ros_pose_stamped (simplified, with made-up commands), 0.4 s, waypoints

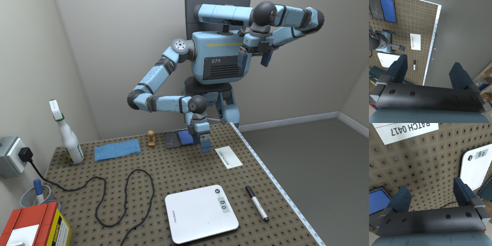R 678 -332 88, 40 2 -92, 92 2 40, 94. L 573 -103 387, 0 0 -100, 0 100 0, 94. Camera 1247 -561 651, -78 21 -59, 25 97 2
right_pose: {position: {x: 0.6778, y: -0.3318, z: 0.0882}, orientation: {x: 0.685, y: 0.699, z: 0.152, w: 0.138}}
right_gripper: {position: 0.0940}
left_pose: {position: {x: 0.5733, y: -0.1030, z: 0.3873}, orientation: {x: 0.000, y: 1.000, z: 0.000, w: 0.000}}
left_gripper: {position: 0.0940}

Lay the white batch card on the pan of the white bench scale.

right_pose: {position: {x: 0.7149, y: -0.2291, z: 0.1101}, orientation: {x: 0.703, y: 0.655, z: 0.187, w: 0.201}}
left_pose: {position: {x: 0.5731, y: -0.1031, z: 0.3873}, orientation: {x: 0.000, y: 1.000, z: 0.000, w: 0.000}}
